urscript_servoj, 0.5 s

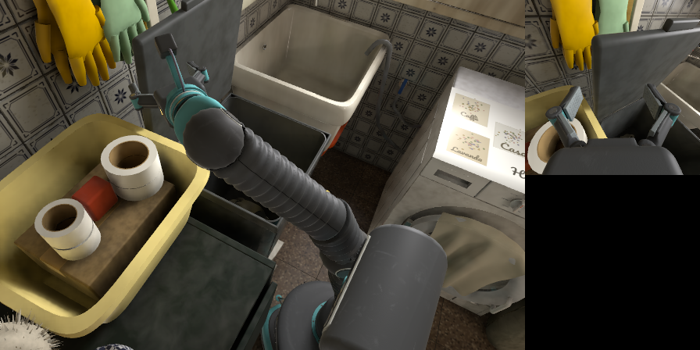R joints -70 13 34 -57 77 32, 413 415 695, 95 21 -24, 25 -96 13, 96. Torso joints 137. Camera -107 417 1066, 57 -24 -79, -29 -95 8
servoj([-1.2228, 0.2280, 0.6011, -0.9971, 1.3500, 0.5534])
rq_move(1)
set_torso([0.137])

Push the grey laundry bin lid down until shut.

servoj([-1.2288, 0.2663, 0.5590, -1.0694, 1.3181, 0.6074])
